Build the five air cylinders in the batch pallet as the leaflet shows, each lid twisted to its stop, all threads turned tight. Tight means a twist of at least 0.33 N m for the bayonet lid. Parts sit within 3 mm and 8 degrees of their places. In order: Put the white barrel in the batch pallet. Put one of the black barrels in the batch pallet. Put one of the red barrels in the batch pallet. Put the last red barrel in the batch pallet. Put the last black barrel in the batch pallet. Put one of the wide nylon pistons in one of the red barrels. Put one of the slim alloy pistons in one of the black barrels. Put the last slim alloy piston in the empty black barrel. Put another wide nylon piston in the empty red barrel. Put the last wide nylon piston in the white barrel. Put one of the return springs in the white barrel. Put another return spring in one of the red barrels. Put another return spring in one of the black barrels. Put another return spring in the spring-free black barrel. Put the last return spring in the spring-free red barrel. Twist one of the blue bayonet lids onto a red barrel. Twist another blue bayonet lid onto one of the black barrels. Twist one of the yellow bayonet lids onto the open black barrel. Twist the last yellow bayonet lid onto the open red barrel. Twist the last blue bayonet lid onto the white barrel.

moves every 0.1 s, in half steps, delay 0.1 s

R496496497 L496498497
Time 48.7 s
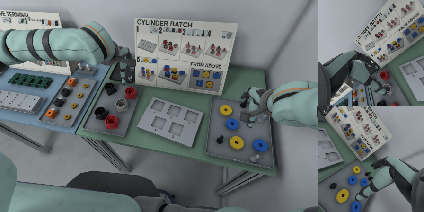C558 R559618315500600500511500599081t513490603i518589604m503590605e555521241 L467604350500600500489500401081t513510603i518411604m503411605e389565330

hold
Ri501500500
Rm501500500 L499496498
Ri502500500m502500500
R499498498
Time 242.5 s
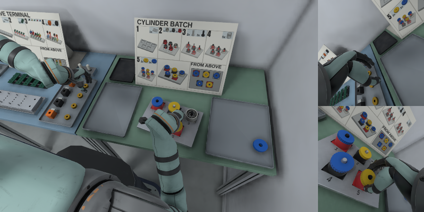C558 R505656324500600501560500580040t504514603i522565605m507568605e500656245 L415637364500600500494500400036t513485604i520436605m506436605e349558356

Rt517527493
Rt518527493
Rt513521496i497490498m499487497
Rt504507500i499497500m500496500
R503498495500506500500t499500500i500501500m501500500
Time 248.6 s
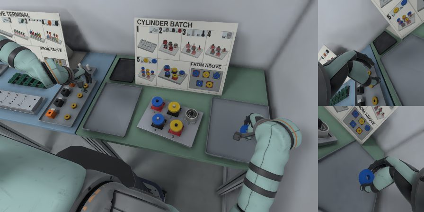C558 R564647315501600500529500596041t513511605i521564606m505564605e533639234 L415636364500600500494500400036t513485604i520436605m506436605e349559356

R405484550500480503500t501521496i498488497m500489497e499504538
R405488550501480501500t501519497i498489498m500490498e497506542
R403492551501480501500t502524495i498487497m500488497e494508548
R406496551501480501500t503531492i498484496m500485495e490508552
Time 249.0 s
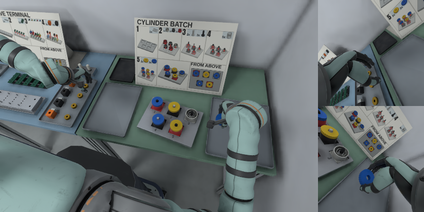C558 R546645324501600500516500599041t512510605i521564605m505564605e533640241 L415636364500600500494500400036t513485604i520436605m506436605e349558356

R417498545500484500500t503536489i498482495m499483494e486508547
R428502537501488501500t504538488i497480495m499482494e483510542
R448504525e484510530
R466506516e485510519
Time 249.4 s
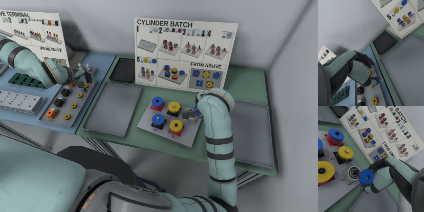C558 R526645335500600500503500600040t513511605i521563605m505564605e530642252 L415637364500600500494500400036t513485604i520436605m506436605e349559356

R483510507500498500500t503535489i498481495m500483494
R493512501t503532491i498482496m500485495
R499506499t502529493i498484497m500486496
R500500497t502527494i497485497m500487496
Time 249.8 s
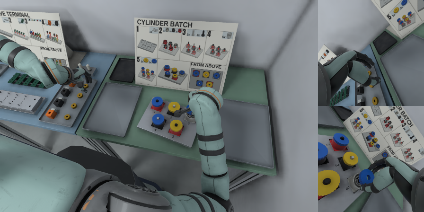C558 R523648337500600500502500600040t513511605i521564605m505564605e528643252 L415636364500600500494500400036t513485604i520436605m506436605e349558355

Rt502526494
Rt502525495i498486497m501488497
Rt502524495
Rt501526495
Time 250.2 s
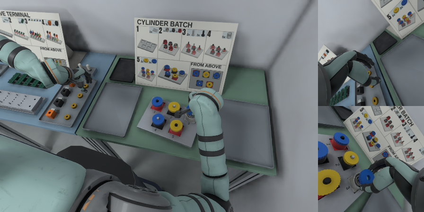C558 R523648337500600500502500600041t513510605i520564606m505564605e528643252 L415636364500600500494500400036t513485604i520436605m506436605e349558355

R499498499t502527494i498485497m500487496
R500500500t502529493i498484496m500486495
R499502501t502531492
R499504501t503532492i498483496m499485495
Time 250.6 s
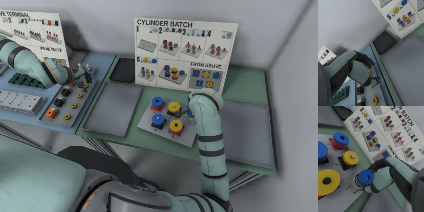C558 R523649337500600500502500600041t513510605i520564606m506564605e528643252 L415636364500600500494500400036t513485604i520436605m506436605e349558355

R500506500t503533491
R499508499
R499508499
R499508499
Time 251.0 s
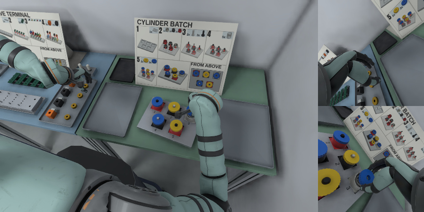C558 R523651338500600500502500600041t513510605i521563605m505564605e526644252 L415636364500600500494500400036t513485604i520436605m506436605e349558355

R499508499t503531492
R499508499
R499508499
R499506499t502529493i497484496m500486496
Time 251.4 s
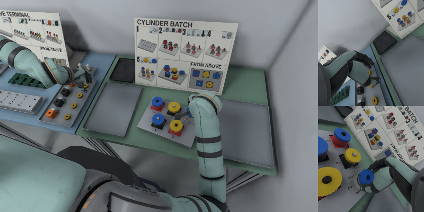C558 R523653338500600500502500600041t513510605i521563605m505564605e525645251 L415636364500600500494500400036t513485604i520436605m506436605e349558355

R499506499
R500506497
R500506497
R499502499
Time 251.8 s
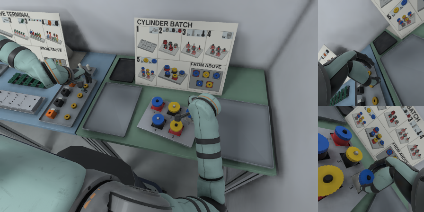C558 R523655338500600500502500600041t513510605i520564605m505564605e525646250 L415636364500600500494500400036t513485604i520436605m506436605e349558355

hold
Rt503530492
hold
R499500499500508500500
R500500497500538500500e470516508
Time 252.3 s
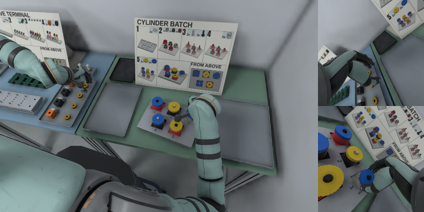C558 R523656338500600500503500600041t512510604i520563605m504564605e524646250 L415636364500600500494500400036t513485604i520436605m506436605e349558356

R500500497499570501500
R499502499499590501500
R497500497500596500500
R499500496499586499500e429518547
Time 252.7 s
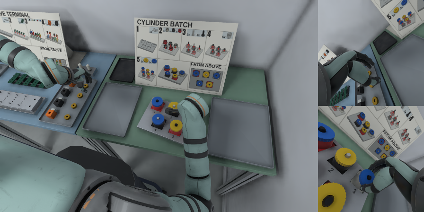C558 R523656338499600500554500584041t511511604i520564605m505564605e509652257 L415636364500600500494500400036t513485604i520436605m506436605e349558356

R499500496499570499500e461504540
R500500494499556499500
R500500494499544499500t509529493m500484495e458502532
R500500494499534499500
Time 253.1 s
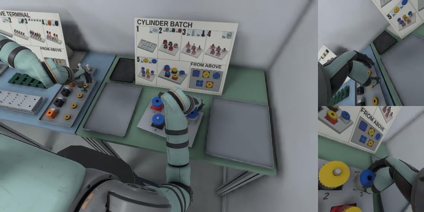C558 R523656338500600501585500552040t507511604i521564605m505565605e502653263 L415637364500600500494500400036t513485604i520436605m506436605e349558356

R502500493499526501500t513528494
R500500494499516501500t515527494m498484495
Rt516526495
Rt517526495i497485497m498485496
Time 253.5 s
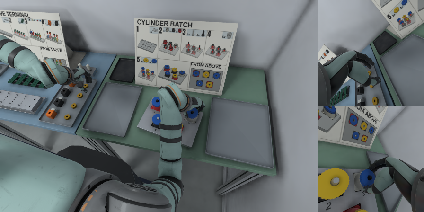C558 R523656338500600500593500537040t504512603i521563605m507565605e497653267 L415637364500600500494500400036t513485604i520436605m506436605e349558355

hold
Rt513520497i497489498m498489497
R499498496t505507500i499496499m499496499
Rt499500500i499500500m500501500
Rt500499500i500501500
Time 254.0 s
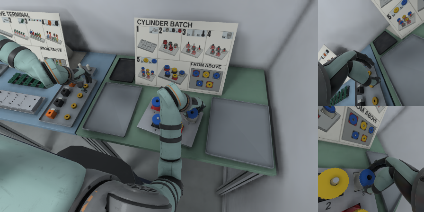C558 R523656338500600500593500536042t505511604i522565605m507566605e496653267 L415637364500600500494500400036t513485604i520436605m506436605e349558355

Rt500498500i500501500m500501500
Rt501498500i500502500m500502500
R500492497t502494500i499505500m500505500
R500470497500498500500t505491500i499511499m499512499
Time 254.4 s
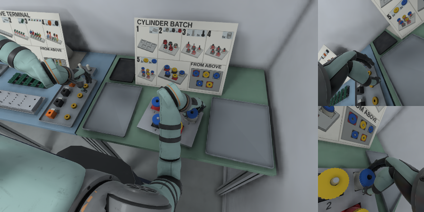C558 R523655337500600500594500535048t505508604i521568605m507569605e496653267 L415636364500600500494500400036t513485604i520436605m506436605e349558355

R503444497500494500500t506488501i499514500m499514500
R510418491500486500500t505489501i499513500m499512500e489484545
R524404482500476500500t504494500i499507500m499506500
R546414467500470500500
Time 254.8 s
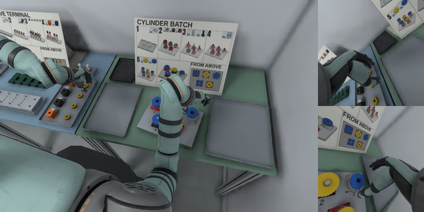C558 R525642336500600500590500543075t511496605i520583605m506583605e493651273 L415636364500600500494500400036t513485604i520436605m506436605e349558355

R565436453500468500500
R572462449500472497500
R567484452500478497500e545498490
R550498463499486499500e542504478
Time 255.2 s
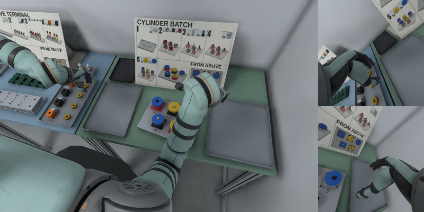C558 R539630327500600501578500562076t512495604i520583605m505584605e496647280 L415637364500600500494500400036t513485604i520436605m506436605e349558355

R533508476499494499500e534506469
R515512487500498500500e526508466
R503512495
R499508499
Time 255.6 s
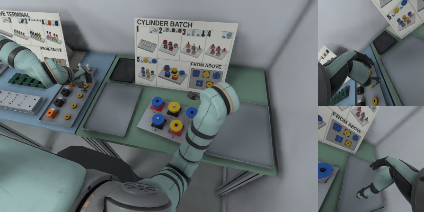C558 R545633322500600500575500566076t512495604i520583605m505584605e503648275 L415636364500600500494500400036t513485604i520436605m506436605e349558355

hold
hold
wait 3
R500498497
hold
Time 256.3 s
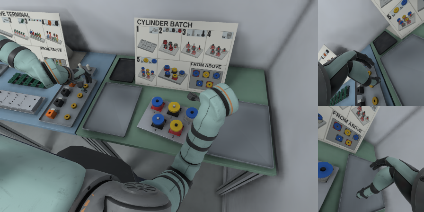C558 R545634323500600500575500566076t512495604i520583605m505584605e504649272 L415636364500600500494500400036t513485604i520436605m506436605e349558355

R500496497
R500496497
hold
hold
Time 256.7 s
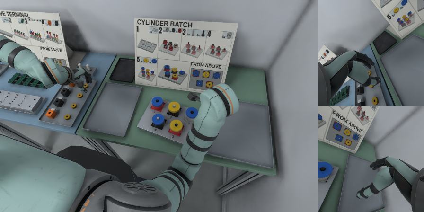C558 R545634322500600500575500566076t512495604i520583605m505584605e504649272 L415636364500600500494500400036t513485604i520436605m506436605e349558355

hold
hold
hold
hold
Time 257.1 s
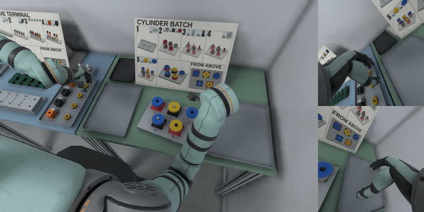C558 R545634322500600500575500566076t512495604i520583605m505584605e504649272 L415636364500600500494500400036t513485604i520436605m506436605e349558355

done
